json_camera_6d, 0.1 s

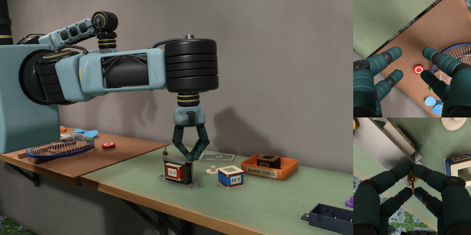R 40 98 973, 6 98 18, 99 -7 8, 1, tips 20 -10 131, 19 8 131, -19 10 131, -19 -7 130. L -222 -101 1224, 7 98 18, -98 10 -18, 26, tips 19 21 131, 19 -21 131, -19 -21 131, -19 21 131. Base. Camera 367, -6 -98 -18
{"right": {"position": [0.040, 0.098, 0.973], "rotation": [-0.097, -0.176, 0.980, 0.994, -0.075, 0.085], "gripper": 0.001, "thumb": [0.020, -0.010, 0.131], "index": [0.019, 0.008, 0.131], "middle": [-0.019, 0.010, 0.131], "ring": [-0.019, -0.007, 0.130]}, "left": {"position": [-0.222, -0.101, 1.224], "rotation": [0.192, 0.165, -0.967, -0.979, 0.100, -0.178], "gripper": 0.026, "thumb": [0.019, 0.021, 0.131], "index": [0.019, -0.021, 0.131], "middle": [-0.019, -0.021, 0.131], "ring": [-0.019, 0.021, 0.131]}, "base": [0.000, 0.000, 0.000]}

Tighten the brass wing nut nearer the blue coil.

{"right": {"position": [0.039, 0.073, 0.965], "rotation": [-0.095, -0.176, 0.980, 0.994, -0.074, 0.083], "gripper": 0.031, "thumb": [0.019, -0.029, 0.131], "index": [0.019, 0.028, 0.131], "middle": [-0.019, 0.029, 0.130], "ring": [-0.019, -0.027, 0.130]}, "left": {"position": [-0.221, -0.101, 1.224], "rotation": [0.191, 0.164, -0.968, -0.979, 0.099, -0.176], "gripper": 0.026, "thumb": [0.019, 0.021, 0.131], "index": [0.019, -0.021, 0.131], "middle": [-0.019, -0.021, 0.131], "ring": [-0.019, 0.021, 0.131]}, "base": [0.000, 0.000, 0.000]}
